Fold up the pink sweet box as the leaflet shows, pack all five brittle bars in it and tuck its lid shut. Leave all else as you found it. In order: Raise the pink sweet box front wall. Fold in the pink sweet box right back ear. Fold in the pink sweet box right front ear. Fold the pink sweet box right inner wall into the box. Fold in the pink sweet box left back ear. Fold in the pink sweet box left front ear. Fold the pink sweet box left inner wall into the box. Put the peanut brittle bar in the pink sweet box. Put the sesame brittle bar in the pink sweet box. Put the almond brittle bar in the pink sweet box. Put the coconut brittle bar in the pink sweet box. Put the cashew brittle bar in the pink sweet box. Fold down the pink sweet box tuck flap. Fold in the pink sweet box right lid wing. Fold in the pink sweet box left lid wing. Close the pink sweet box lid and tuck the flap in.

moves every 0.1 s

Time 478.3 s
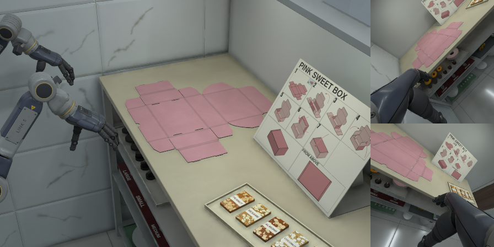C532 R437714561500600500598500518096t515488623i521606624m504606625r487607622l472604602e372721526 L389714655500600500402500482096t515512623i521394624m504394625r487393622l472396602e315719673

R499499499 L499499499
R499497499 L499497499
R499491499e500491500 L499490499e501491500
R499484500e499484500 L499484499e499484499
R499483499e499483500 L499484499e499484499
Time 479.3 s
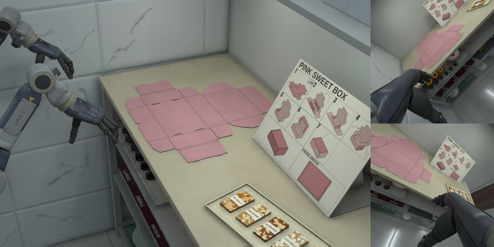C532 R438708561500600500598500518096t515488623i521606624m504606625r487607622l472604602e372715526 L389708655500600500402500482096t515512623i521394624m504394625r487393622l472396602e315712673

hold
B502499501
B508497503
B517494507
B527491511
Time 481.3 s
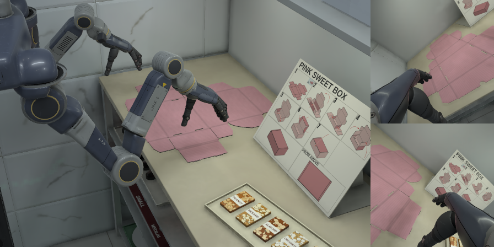C532 R516708587500600500592500539096t515488623i521606624m504606625r487607622l472604602e459715538 L449708667500600500408500461096t515512623i521394624m504394625r487393622l472396602e371713669

hold
hold
hold
hold
hold
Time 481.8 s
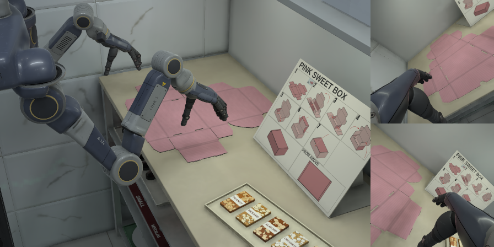C532 R516708587500600500592500539096t515488623i521606624m504606625r487607622l472604602e459715538 L448708668500600500408500461096t515512623i521394624m504394625r487393622l472396602e372712669

hold
hold
hold
hold
hold
hold
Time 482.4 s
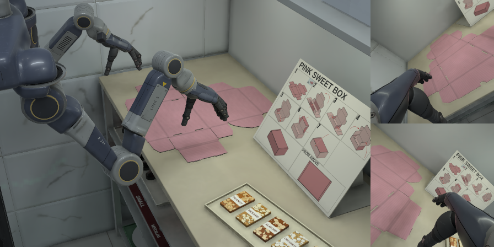C532 R516708587500600500592500539096t515488623i521606624m504606625r487607622l472604602e459715538 L448708668500600500408500461096t515512623i521394624m504394625r487393622l472396602e372712669

Ri501500500r500487501l500497502
Ri502500500m501500500r500460494l502476507
Ri502500500m502500500r502440468l506444494
Rm502500500r503451451l507440465
Rr503478455l504465454
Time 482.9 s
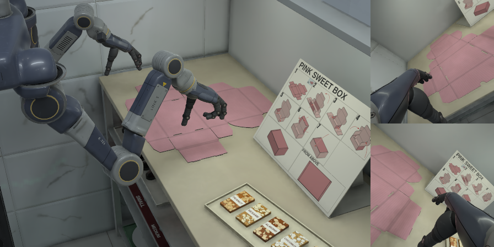C532 R516708587500600500592500539096t515488623i523606624m506606625r490541581l479539583e459715538 L448708668500600500408500461096t515512623i521394624m504394625r487393622l472396602e372712669

Rl501493468
Rl500501487
Rr500500497
Rl501500497
Li501500500r500513502l500503502
